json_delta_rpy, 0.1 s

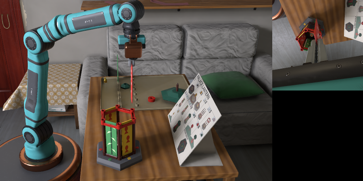R 671 -159 415, 0 0 -100, 96 29 0, 3. Base. Camera 944 -1379 931, -18 87 -46, 98 21 0

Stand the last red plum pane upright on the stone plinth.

{"arm": {"position": {"x": 7.6, "y": -19.5, "z": 1.3}, "grip": 0.00}}
